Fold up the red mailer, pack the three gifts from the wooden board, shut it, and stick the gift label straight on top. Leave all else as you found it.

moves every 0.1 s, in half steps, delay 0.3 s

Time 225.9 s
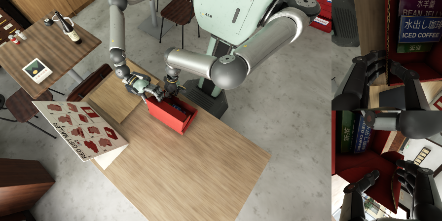C568 R475679338574534442554418520040t500473644i523530646m500530646r477534647e431620453 L492704360492599489438486422000t500507644i523491646m500492645r477493646e540593321

R503462500509504495500
R500456497518508487500i500501500
R497456494527512479500t500499500r500498499
R494462497532514476500t500499500m500499500
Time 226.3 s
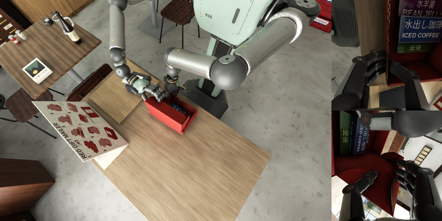C568 R476676338574534442552416517045t500468645i523531647m500531646r477532647e431620453 L492704360492599489438486423000t500507644i523491646m500492645r477493646e540593321

R493470501534514475500
R494478514527512479500r500501500
R491484529521510484500
R486490545513506491500
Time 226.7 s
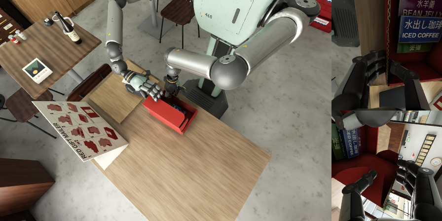C568 R474668337573535442539408494047t500467645i523532647m500532647r477529646e430618455 L492704360492599489438486423000t500507644i523491646m500492645r477493646e540593321

R481492550504502496500
R479494546501500499500
R483496535t500498500i500501500m500502500r500503500e500484524
R492498518t500495500i500505500m500505500r500507500
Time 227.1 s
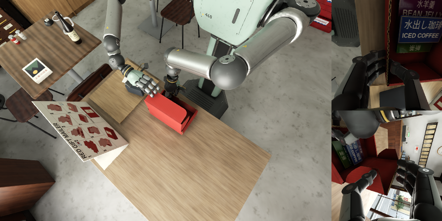C568 R471665344573535442528406479047t500467645i523532647m500531646r477530646e430617461 L492704360492599489438486423000t500507644i523491646m500492645r477493646e540593321

Rt500494500i500506500m500507500r500508500
hold
hold
hold
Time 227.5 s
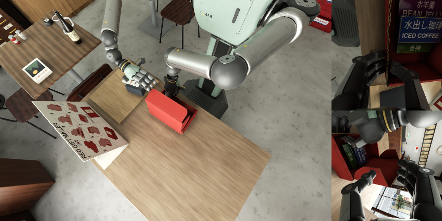C568 R467664351573535442527406479052t500465645i523534647m500534646r477534646e430614468 L492704360492599489438486423000t500507644i523491646m500492645r477493646e540593321

hold
R482502510500498500500 Lt500488494i500509496m500506498r500507497
R459508518501496501500 Lt500499500i500501500m500501500r500501500
R441522510505496509500 Lt500501500i500499500m500499500r500499500
R432536494509494513500 L503496500
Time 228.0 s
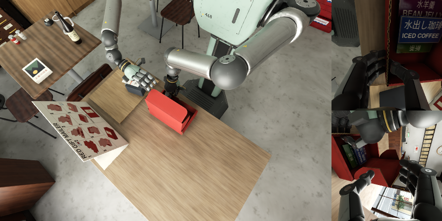C568 R467664351574535442527406479059t500461645i523538647m500538646r477538646e430614468 L492704360491599489438486423000t500507644i523491646m500492645r477493646e540593321

R430546474512494516500 L504492499t500500499i500499499m500499499r500499499
R431556457514494522500 L506482497t500500499i500499500m500499500
R442560448516494523500 L507468496500498500500t500504499i500495500m500495500r500495500
R455562444514496522500 L509452495500496500500t500512500i500491500m500491501r500490500
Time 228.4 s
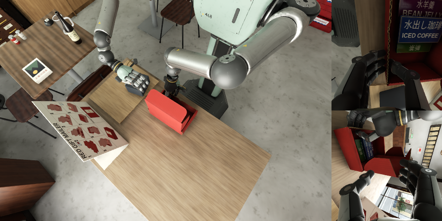C568 R455669353574540445533408477059t500461645i523538647m500538646r477538646e429612463 L492703360491599489438486423001t500509644i523489646m500490645r477491646e540593321

R479568441512498519500 L513436494t500515501i500488500m500487501r500488501
R503568441509498516500 L517424492500498500500t500515501i500488501m500486501r500487501
R524566443509500513500 L520414492t500514501i500488501m500486501r500487501e527440489
R538562449507502510500 L522408488e535432488
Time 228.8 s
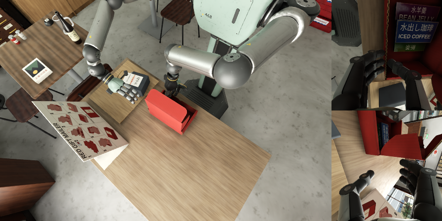C568 R441683342569556454547417469059t500461645i523538647m500538646r477538646e430610440 L493697359491599489439486422009t500513644i523485646m500486645r477487646e542589319

R544554460504502507500 L520404487503500497500m500495500r500494500e538416498
R547548468503502506500 L518402484504500496500m500499500e542416502
R544540474 L516400482504500496500t500502500
R534528480500500503500 L516410482506500495500
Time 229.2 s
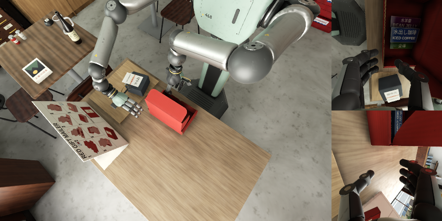C568 R445698330564564458554423465059t500461645i523538647m500538646r477538646e435615422 L497678357491599489440486421040t500529645i523472647m500470647r477472647e548575316

R519514488 L514424482506500495500e541444506
L509440486504500496500e532446514
R503498503 L506466495e517472509
L503488500
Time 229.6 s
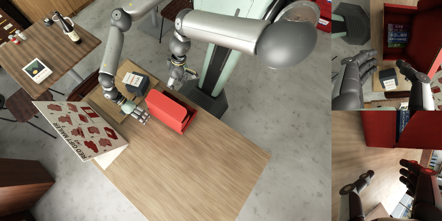C568 R453708324562567459556425464059t500461645i523538647m500538646r477538646e439620416 L500657353494600492440490421044t500531645i523470647m500469647r477470647e559560315

hold
hold
hold
hold
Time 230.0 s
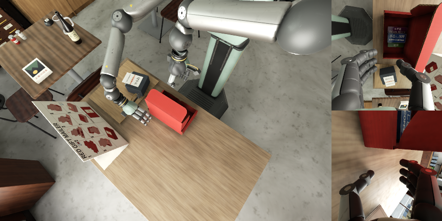C568 R454708323562567459556426464059t500461645i523538647m500538646r477538646e440621416 L502649351496600494439493421045t500532645i523470647m500469647r477470647e564552317

L504500502
R503496503 L504500502
hold
hold
